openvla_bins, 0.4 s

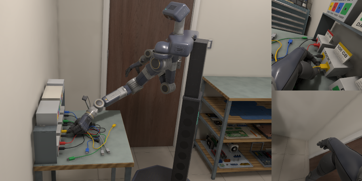R -19 -111 2239, -8 93 36, -95 -18 26, 96, tips 15 -12 123, 21 106 124, 4 106 125, -13 107 122, -28 104 102. L -380 230 1557, -85 52 -3, -25 -37 90, 0, tips 14 -42 123, 17 -55 125, 6 -45 63, -10 -43 56, -22 -41 51. Base. Camera 834, 8 -93 -36

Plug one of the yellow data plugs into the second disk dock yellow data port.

128 128 128 128 128 128 255 128 128 128 128 128 128 128 128 128 128 128 128 128 128 128 152 113 127 130 130 123 41 127 151 133 124 106 133 128 129 135 128 129 133 128 130 132 128 128 128
